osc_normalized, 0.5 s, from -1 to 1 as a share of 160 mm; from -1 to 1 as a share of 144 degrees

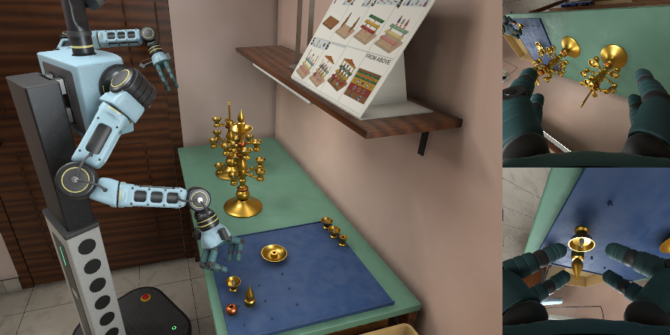R 124 -537 70, 6 -49 -87, 99 11 1, 39, tips 19 -27 112, 19 27 112, -19 27 111, -19 -27 112. L 460 201 420, -2 -59 -81, 56 66 -50, 112, tips 19 66 131, 19 -66 131, -19 -66 131, -19 66 131. Base. Camera -369 -1130 782, 63 63 -45, 71 -71 -1

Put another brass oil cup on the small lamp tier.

[-0.012, -0.022, -0.027, -0.001, -0.001, -0.006, 0.31, 0.000, 0.000, 0.000, 0.000, 0.000, 0.000, 0.000, 0.000, 0.000, 0.000, 0.000, 0.000, 0.000, -0.002, 0.000, 0.000, 0.000, 0.000, -1.00, 0.000, 0.000, 0.000, 0.000, 0.000, 0.000, 0.000, 0.000, 0.000, 0.000, 0.000, 0.000, 0.000, 0.000, 0.000]
